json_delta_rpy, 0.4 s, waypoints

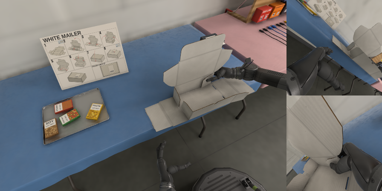R 597 -59 817, -10 97 -23, 99 12 4, 4, tips 14 32 124, 19 52 124, 4 50 125, -12 49 120, -28 88 110. L 329 278 733, 38 -92 -14, -93 -38 0, 96, tips 15 20 119, 21 -114 120, 4 -114 120, -12 -115 117, -28 -112 97. Base. Camera 141 470 1454, 60 -20 -77, -39 -92 -6

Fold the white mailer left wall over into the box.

{"right": {"position": {"x": -0.6, "y": -0.1, "z": -3.6}, "rotation": {"roll": -0.2, "pitch": 0.2, "yaw": 0.1}, "grip": 0.00, "thumb": {"thumb_x": -5.0, "thumb_y": 26.9, "thumb_z": -12.0}, "index": {"index_x": 0.1, "index_y": -10.2, "index_z": -4.6}, "middle": {"middle_x": 1.0, "middle_y": -16.0, "middle_z": -9.9}, "ring": {"ring_x": 0.2, "ring_y": -1.8, "ring_z": -0.8}, "little": {"little_x": -0.2, "little_y": 1.2, "little_z": 0.0}}, "left": {"position": {"x": 63.6, "y": 7.2, "z": -5.1}, "rotation": {"roll": -0.1, "pitch": -0.1, "yaw": -1.9}, "thumb": {"thumb_x": 0.2, "thumb_y": 0.6, "thumb_z": -0.9}, "index": {"index_x": 0.0, "index_y": -0.6, "index_z": -0.5}, "middle": {"middle_x": 0.0, "middle_y": 0.0, "middle_z": -0.1}, "ring": {"ring_x": 0.0, "ring_y": -0.2, "ring_z": -0.1}, "little": {"little_x": -0.1, "little_y": 0.5, "little_z": 0.4}}}
